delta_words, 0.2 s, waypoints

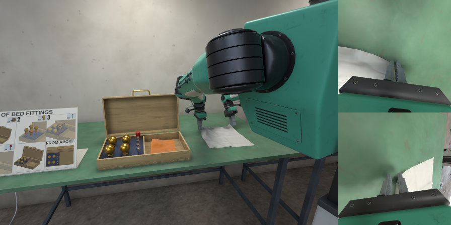R 460 464 1144, 12 82 -56, 14 -57 -81, 17. L 204 460 1090, 6 100 5, -19 -4 98, 6. Base. Camera 494, -1 30 95, 100 2 0

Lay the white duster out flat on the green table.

R up 1 away 1 tipaway 0 open 5 L left 1 tipaway 0 open 20 B499501500
